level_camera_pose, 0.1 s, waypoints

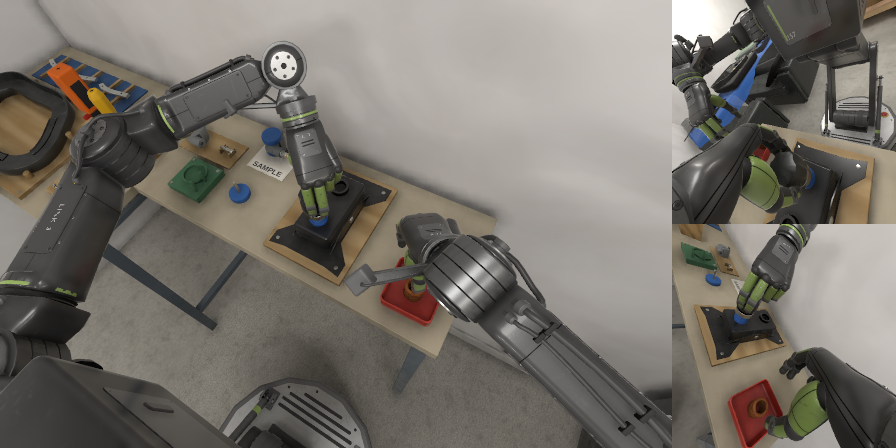R 76 515 233, 0 100 1, -7 -1 100, 62, tips 15 8 124, 24 85 126, 7 85 125, -10 40 66, -21 39 59. L -85 525 375, 0 100 0, -32 0 95, 44, tips 15 -16 124, 24 -75 126, 7 -76 126, -10 -43 56, -22 -42 51. Base. Camera 664, -7 85 51, 100 8 0
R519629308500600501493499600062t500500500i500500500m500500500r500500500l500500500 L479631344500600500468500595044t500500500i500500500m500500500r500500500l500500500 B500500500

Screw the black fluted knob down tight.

R519629308500600501493499600063t500499500m499501500 L479631344500600500465500594048t500503500i500497500m500497500r500501500
